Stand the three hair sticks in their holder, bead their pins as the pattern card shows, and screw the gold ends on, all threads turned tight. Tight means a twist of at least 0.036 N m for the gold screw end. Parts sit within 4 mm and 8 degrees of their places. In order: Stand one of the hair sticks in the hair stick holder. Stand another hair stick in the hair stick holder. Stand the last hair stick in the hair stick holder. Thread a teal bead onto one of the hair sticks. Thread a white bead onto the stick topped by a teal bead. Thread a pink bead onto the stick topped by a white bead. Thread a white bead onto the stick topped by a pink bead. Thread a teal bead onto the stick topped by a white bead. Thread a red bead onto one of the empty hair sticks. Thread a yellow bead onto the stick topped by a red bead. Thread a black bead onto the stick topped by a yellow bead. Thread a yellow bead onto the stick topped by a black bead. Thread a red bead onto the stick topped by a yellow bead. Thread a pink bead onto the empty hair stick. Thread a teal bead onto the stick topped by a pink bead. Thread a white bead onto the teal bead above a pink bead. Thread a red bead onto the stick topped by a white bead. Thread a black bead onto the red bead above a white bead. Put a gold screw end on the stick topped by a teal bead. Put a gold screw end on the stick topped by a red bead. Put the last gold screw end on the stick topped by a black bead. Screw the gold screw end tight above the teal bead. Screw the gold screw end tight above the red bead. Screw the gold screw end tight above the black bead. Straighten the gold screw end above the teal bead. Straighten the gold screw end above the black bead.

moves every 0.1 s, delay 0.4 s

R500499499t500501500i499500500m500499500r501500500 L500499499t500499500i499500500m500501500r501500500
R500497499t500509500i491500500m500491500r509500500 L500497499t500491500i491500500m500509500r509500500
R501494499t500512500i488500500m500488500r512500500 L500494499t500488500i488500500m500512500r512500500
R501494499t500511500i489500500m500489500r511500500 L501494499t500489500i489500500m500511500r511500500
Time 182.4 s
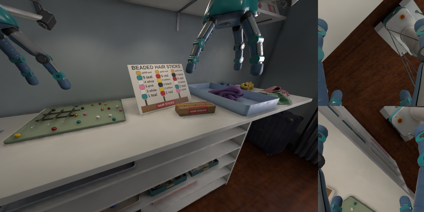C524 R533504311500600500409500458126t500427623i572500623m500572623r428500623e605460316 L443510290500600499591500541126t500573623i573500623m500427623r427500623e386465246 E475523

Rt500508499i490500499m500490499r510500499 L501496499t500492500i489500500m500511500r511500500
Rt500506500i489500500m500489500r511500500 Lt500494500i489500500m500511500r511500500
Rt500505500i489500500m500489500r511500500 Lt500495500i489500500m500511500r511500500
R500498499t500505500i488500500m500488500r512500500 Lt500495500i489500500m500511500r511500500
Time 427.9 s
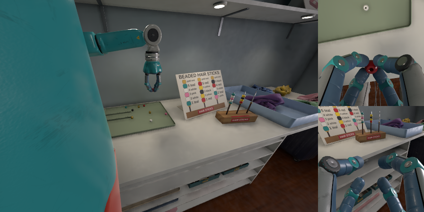C528 R556564254543500590564571469029t500478623i522500623m500521623r478500623e549547137 L495542373500600500564501577012t500513623i513500623m500488623r487500623e427496351 E558528

hold
L499500500
hold
hold
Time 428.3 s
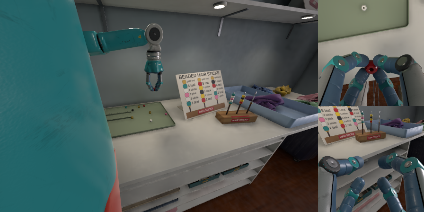C528 R556564254543500590564571469029t500478623i522500623m500521623r478500623e550547137 L496542373500600500563500577012t500513623i513500623m500488623r487500623e427496352 E558528

hold
B502500498
B510500494
B521500486
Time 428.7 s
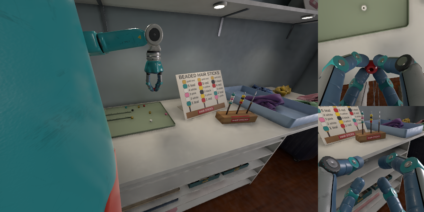C528 R556564254543500590564571469029t500478623i522500623m500521623r478500623e550547137 L496542373500600500563500577012t500513623i513500623m500488623r487500623e427496352 E558528

B532499476
L504500501 B542498465
B550498458
B557497453
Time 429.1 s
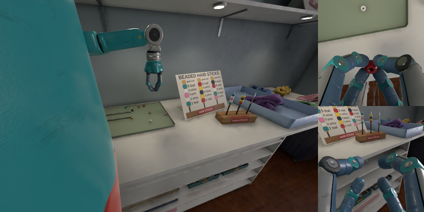C528 R556564254543500590564570469029t500478623i522500623m500521623r478500623e550547137 L496542373500600500563500577012t500513623i513500623m500488623r487500623e428496352 E558528

B563495450
B566495451
R501499499 B569494452
L500499500 B568494456
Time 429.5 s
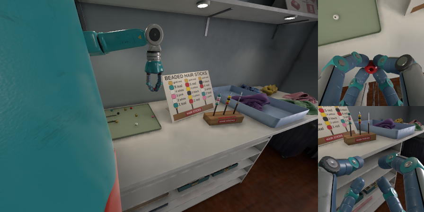C528 R556564254543500590564571469029t500478623i522500623m500521623r478500623e550547137 L496542373500600500563500577012t500513623i513500623m500488623r487500623e428497352 E558528

B563493463
B559493471
B552492482
R499499500 L498498499 B543492492
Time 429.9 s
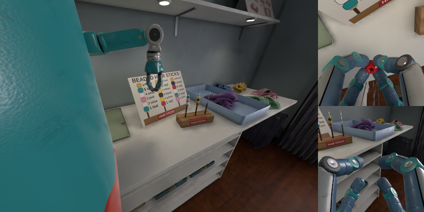C528 R556564253543500590564570469029t500478623i522500623m500521623r478500623e550547137 L496542373500600500563500577012t500513623i513500623m500488623r487500623e428496352 E558528

L497498499 B533492501
B522491509
B510491516
hold
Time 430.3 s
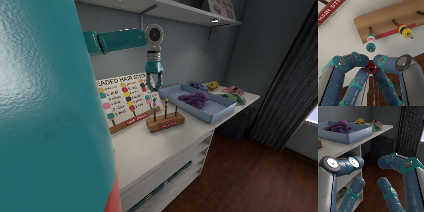C528 R556564253543500590564571469029t500478623i522500623m500521623r478500623e549547136 L496542372500600499563501577012t500513623i513500623m500488623r487500623e427496351 E558528

hold
hold
R501499501
Lm500506497
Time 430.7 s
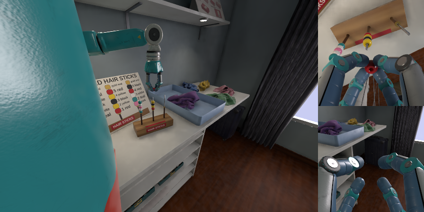C528 R556564253543500590564571469029t500478623i522500623m500521623r478500623e549547136 L495542372499600499563501577012t500513623i513500623m500488623r487500623e426496351 E558528

hold
hold
hold
L505510502 B500500500
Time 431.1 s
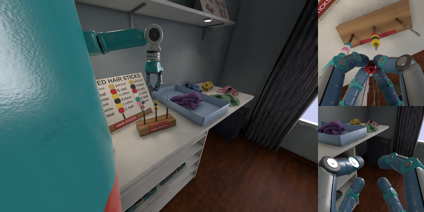C528 R556564253543500590564571469029t500478623i522500623m500521623r478500623e549547137 L496542373500600499563500577012t500513623i513500623m500488623r487500623e427496351 E558528

L509519504
L507517503
L502510502
L499507500
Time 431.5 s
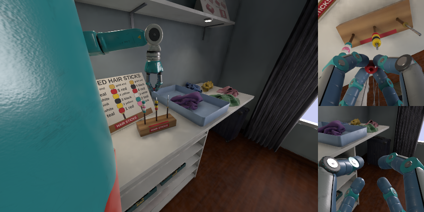C528 R556564254543500590564571469029t500478623i522500623m500521623r478500623e549547137 L496542373500600500563500577012t500513623i513500623m500488623r487500623e427496351 E558528

L499507499
L500507500
L500506500
hold
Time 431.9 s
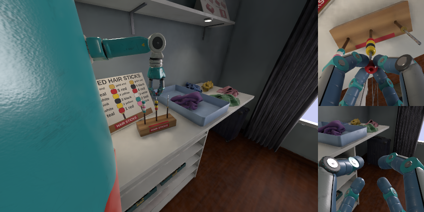C528 R556564254543500590564571469029t500478623i522500623m500521623r478500623e549547137 L498549374500600499564501577012t500513623i513500623m500488623r487500623e430500351 E558528

hold
hold
L500499500
L500500500
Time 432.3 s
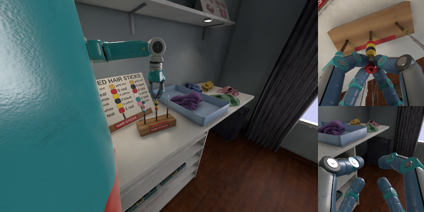C528 R556564254543500590564571469029t500478623i522500623m500521623r478500623e549547137 L498552374500600499563500577012t500513623i513500623m500488623r487500623e430501351 E558528

L500506500
L500511500
L500509500
hold
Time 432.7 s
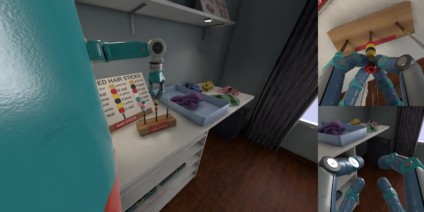C528 R556564254543500590564571469029t500478623i522500623m500521623r478500623e550547137 L498553374500600500563500577012t500513623i513500623m500488623r487500623e430502351 E558528

hold
L499499499
Lt500497498i494500497m500504498r506500497
Lt500499499i498500499m500501499r502500499
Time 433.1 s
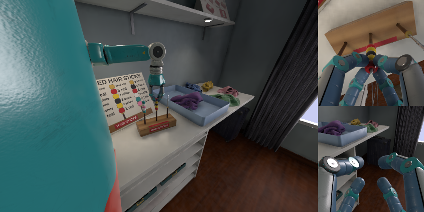C528 R556564254543500590564571469029t500478623i522500623m500521623r478500623e550547137 L499556374500600499563500577012t500513623i513500623m500488623r487500623e430503350 E558528

L500498500t500501500i501500500m500499500r499500500
L500497500t500502500i502500500m500498500r498500500
Lt500503500i503500500m500497500r497500500
L500496500t500504500i504500500m500496500r496500500
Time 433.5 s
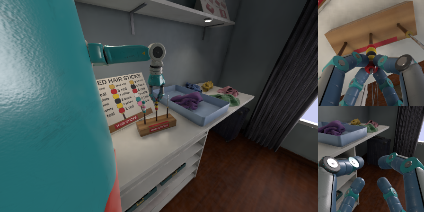C528 R556564254543500590564571469029t500478623i522500623m500521623r478500623e550547137 L498556374500600500563500577012t500513623i513500623m500488623r487500623e430503350 E558528

L500491500t500504500i505500500m500495500r495500500
L499479499
L500469498500501500500
L501469494500504500500
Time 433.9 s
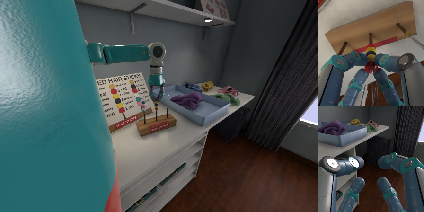C528 R556564254543500590564571469029t500478623i522500623m500521623r478500623e550547137 L498556374500600500563500577016t500515623i515500623m500485623r485500623e430503350 E558528

L502475490500508500500
L502484487500512500500
L503493485500515500500e500500500
L503498484500517500500e501504499
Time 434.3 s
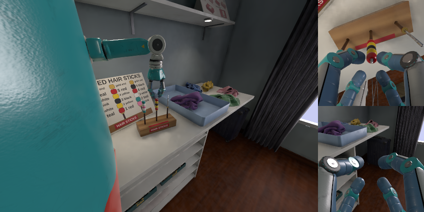C528 R556564254543500590564571469029t500478623i522500623m500521623r478500623e550547137 L499548374500600500564500577025t500519623i519500623m500481623r481500623e430499351 E558528

L503499483500517500500
L503499483500517500500
L503499483500517500500
L504499483500517500500
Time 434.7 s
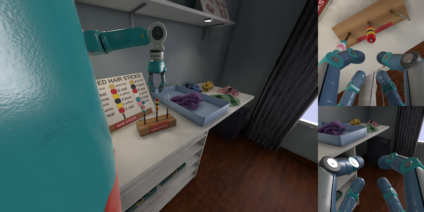C528 R556564254543500590564571469029t500478623i522500623m500521623r478500623e550547137 L500541368500600500576500565025t500519623i520500623m500481623r481500623e430496352 E558528

L504499484500515500500
L502499490500509500500
hold
hold
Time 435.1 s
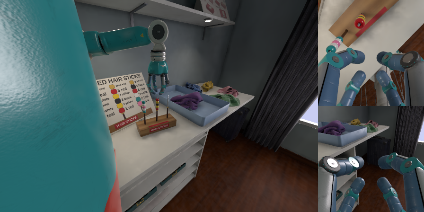C528 R556564254543500590564571469029t500478623i522500623m500521623r478500623e550547137 L501541361500600500590500544025t500519623i520500623m500481623r481500623e430497352 E558528

hold
B496500505
B487500518
L497498498500500500500 B477500532
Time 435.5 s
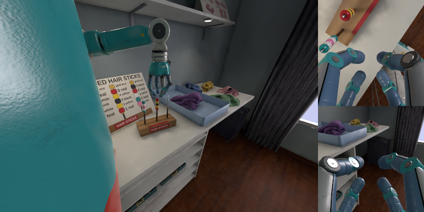C528 R556564254543500590564571469029t500478623i522500623m500521623r478500623e550547137 L502541357500600500595500530025t500519623i520500623m500481623r481500623e430497352 E558528

B473501536
B477502532
hold
hold
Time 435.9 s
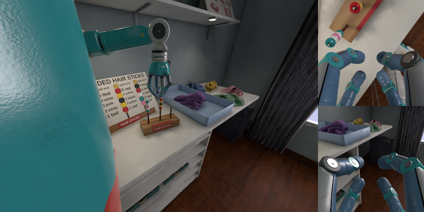C528 R556564254543500590564571469029t500478623i522500623m500521623r478500623e549547136 L502542357500600500595500531025t500519623i520500623m500481623r481500623e432497353 E558528

hold
hold
hold
hold
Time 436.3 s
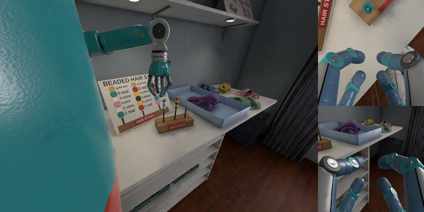C528 R556564254543500590564570469029t500478623i522500623m500521623r478500623e550547137 L502541357501600500595499530025t500519623i520500623m500481623r481500623e431497353 E558528

hold
hold
hold
hold
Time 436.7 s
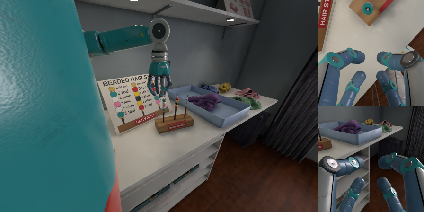C528 R556564254543500590564570469029t500478623i522500623m500521623r478500623e550547137 L502541357500600500595500530025t500519623i520500623m500481623r481500623e431497353 E558528

L483494502500496500500 B500500500
L466490505500492500500
L454486506500490500500
L450485507500489500500e455478481
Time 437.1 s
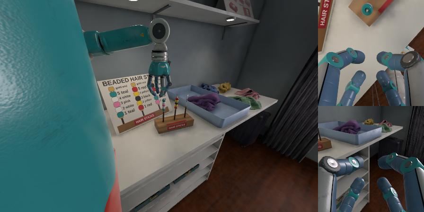C528 R556564254543500590564571469029t500478623i522500623m500521623r478500623e550547137 L502541357500600500595500530025t500519623i520500623m500481623r481500623e431497352 E558528

L450485507500488500500e457489476
L450486507500488500500e459500472
L450486507500488500500e465499472
L449485508500488501500e466496471
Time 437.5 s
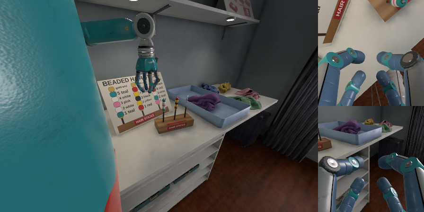C528 R556564254543500590564570469029t500478623i522500623m500521623r478500623e550547137 L487537359500600500591500542025t500519623i520500623m500481623r481500623e418489349 E558528

L448485508500488501500e468493470
L449485508500488501500e472493471
L448485508499488501500e475498471
L449488508500488500500
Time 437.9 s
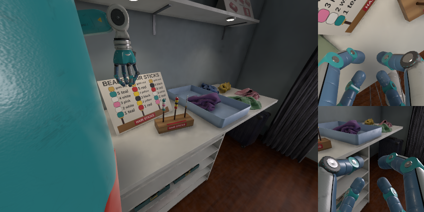C528 R556564254543500590564571469029t500478623i522500623m500521623r478500623e550547137 L466531363501600500582499558025t500519623i520500623m500481623r481500623e401487338 E558528

L451495507500487500500
L452502507500485501500
L456510507500483501500
L461517507500483500500
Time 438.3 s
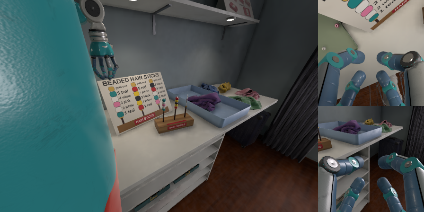C528 R556564254543500590564571469029t500478623i522500623m500521623r478500623e549547137 L443525366500600500570500571025t500519623i520500623m500481623r481500623e388485325 E558528

L464524506500482500500
L465527505500482501500e497516484
L467526505500482501500e499518486
L472523505500485500500
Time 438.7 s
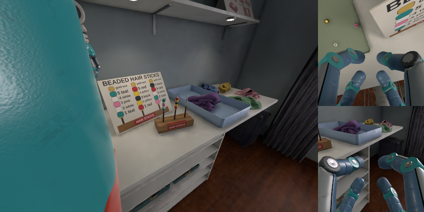C528 R556564254543500590564571469029t500478623i522500623m500521623r478500623e549547137 L424527369500600500552500586025t500519623i520500623m500481623r481500623e382488314 E558528

L484514503500491500500
L494504501
hold
hold
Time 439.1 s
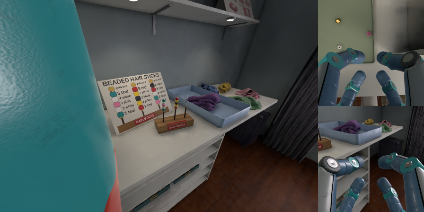C528 R556564254543500590564571469029t500478623i522500623m500521623r478500623e550547137 L409539372500600500528500596025t500519623i520500623m500481623r481500623e380495307 E558528

hold
hold
hold
hold
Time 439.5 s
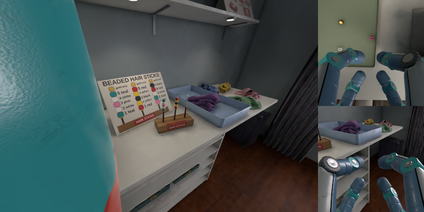C528 R556564254543500590564571469029t500478623i522500623m500521623r478500623e549547137 L406541372500600500522500597025t500519623i520500623m500481623r481500623e380496306 E558528

hold
L502513498t500506500i506500500m500494500r494500500
L504528495
L505538493
L506542492
L506544492
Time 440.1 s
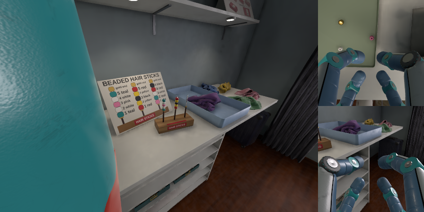C528 R556564254543500590564571469029t500478623i522500623m500521623r478500623e549547137 L406541372500600500523500597025t500519623i520500623m500481623r481500623e380496306 E558528

L506544492
L506545491e509524491
L505543492
L505539493
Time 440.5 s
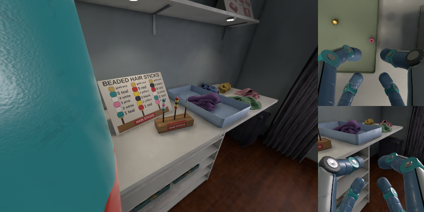C528 R556564254543500590564571469029t500478623i522500623m500521623r478500623e549547137 L408556369500600500523500597037t500525623i525500623m500475623r475500623e381503303 E558528

L504533494
L502519496
L501506498
hold
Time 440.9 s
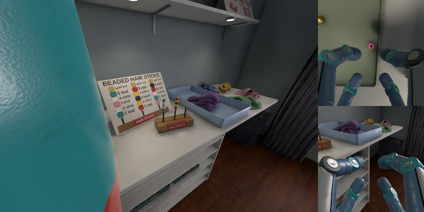C528 R556564254543500590564571469029t500478623i522500623m500521623r478500623e549547137 L411576366500600500523500597037t500525623i526500623m500475623r475500623e385512300 E558528

hold
hold
hold
L497509497
